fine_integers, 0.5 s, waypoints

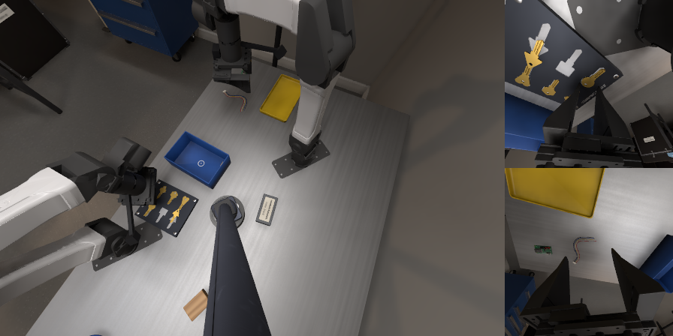R 324 -235 140, 0 -3 -100, -87 49 -2, 75. L 135 198 26, 17 -2 -98, 42 91 5, 29. Camera -110 -25 619, 32 -16 -93, -45 -89 0
32385,-23475,14028,15830,-27021,366,7452,13456,19771,2572,6373,28977,229,2862

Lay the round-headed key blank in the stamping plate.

32363,-23506,14013,15938,-26996,356,7451,13010,19775,2772,6373,28977,229,2861
